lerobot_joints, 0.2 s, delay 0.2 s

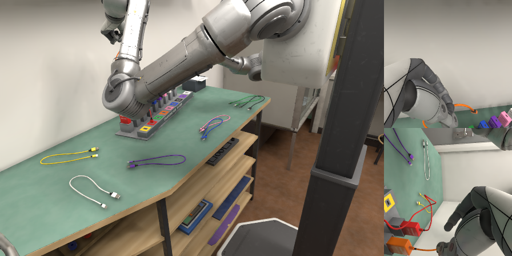R joints 34 22 -43 113 42 -52 -58, 634 59 1041, 72 28 -63, -30 95 9, 11, tips 15 32 134, 16 70 136, 7 46 80, -11 44 71. L joints 46 30 -21 115 39 -89 74, 697 108 1212, 9 -57 -82, -99 -17 0, 0, tips 19 -46 123, 20 -57 124, 7 -48 68, -11 -47 60. Torso joints 848. Base. Camera -137 770 1373, 54 -69 -48, -80 -60 -4
{"right_j1.pos": 33.9, "right_j2.pos": 22.4, "right_j3.pos": -42.5, "right_j4.pos": 112.7, "right_j5.pos": 42.3, "right_j6.pos": -52.1, "right_j7.pos": -58.1, "right_grip.pos": 10, "right_thumb_x.pos": 15.4, "right_thumb_y.pos": 31.6, "right_thumb_z.pos": 134.2, "right_index_x.pos": 16.1, "right_index_y.pos": 70.2, "right_index_z.pos": 135.8, "right_middle_x.pos": 7.1, "right_middle_y.pos": 46.5, "right_middle_z.pos": 80.4, "right_ring_x.pos": -10.7, "right_ring_y.pos": 43.8, "right_ring_z.pos": 71.5, "left_j1.pos": 46.1, "left_j2.pos": 30.3, "left_j3.pos": -20.9, "left_j4.pos": 114.8, "left_j5.pos": 38.9, "left_j6.pos": -89.3, "left_j7.pos": 73.5, "left_grip.pos": 0, "left_thumb_x.pos": 18.8, "left_thumb_y.pos": -45.9, "left_thumb_z.pos": 122.9, "left_index_x.pos": 19.6, "left_index_y.pos": -57.3, "left_index_z.pos": 124.2, "left_middle_x.pos": 7.2, "left_middle_y.pos": -48.2, "left_middle_z.pos": 68.0, "left_ring_x.pos": -10.7, "left_ring_y.pos": -47.1, "left_ring_z.pos": 60.0, "t1.pos": 847.9, "forward.pos": 0.0, "left.pos": 0.0, "turn_left.pos": 0.0}

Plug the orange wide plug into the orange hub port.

{"right_j1.pos": 36.0, "right_j2.pos": 23.8, "right_j3.pos": -39.6, "right_j4.pos": 123.4, "right_j5.pos": 33.2, "right_j6.pos": -62.4, "right_j7.pos": -48.7, "right_grip.pos": 10, "right_thumb_x.pos": 15.2, "right_thumb_y.pos": 31.8, "right_thumb_z.pos": 134.1, "right_index_x.pos": 15.8, "right_index_y.pos": 70.4, "right_index_z.pos": 135.1, "right_middle_x.pos": 7.0, "right_middle_y.pos": 46.6, "right_middle_z.pos": 80.6, "right_ring_x.pos": -10.7, "right_ring_y.pos": 44.0, "right_ring_z.pos": 70.7, "left_j1.pos": 46.1, "left_j2.pos": 30.4, "left_j3.pos": -20.9, "left_j4.pos": 114.8, "left_j5.pos": 39.1, "left_j6.pos": -89.4, "left_j7.pos": 73.5, "left_grip.pos": 0, "left_thumb_x.pos": 23.8, "left_thumb_y.pos": -77.1, "left_thumb_z.pos": 103.0, "left_index_x.pos": 26.8, "left_index_y.pos": -28.6, "left_index_z.pos": 101.3, "left_middle_x.pos": 7.2, "left_middle_y.pos": -47.5, "left_middle_z.pos": 68.4, "left_ring_x.pos": -10.7, "left_ring_y.pos": -46.5, "left_ring_z.pos": 60.3, "t1.pos": 847.9, "forward.pos": 0.0, "left.pos": 0.0, "turn_left.pos": 0.0}
